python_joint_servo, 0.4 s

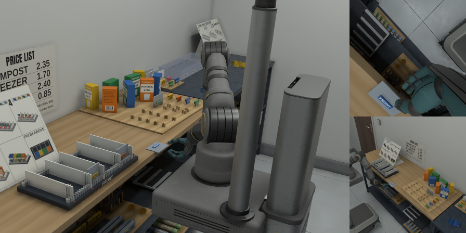R joints 59 48 -6 115 97 40 27, 366 -322 20, 98 -1 -21, -21 0 -98, 22, tips 13 22 104, 18 57 105, 4 57 105. Torso joints 579. Base. Camera -300 1081 757, 40 -84 -36, -89 -45 6
arm.servo_j([1.027, 0.841, -0.107, 2.006, 1.699, 0.701, 0.480])
arm.gripper.move(0.022)
arm.move_thumb(0.013, 0.022, 0.104)
arm.move_index(0.018, 0.057, 0.105)
arm.move_middle(0.004, 0.057, 0.105)
torso.move(0.579)
base.move(0.000, 0.000, 0.000)

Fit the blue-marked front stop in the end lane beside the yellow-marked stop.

arm.servo_j([1.031, 0.892, -0.096, 1.982, 1.746, 0.697, 0.434])
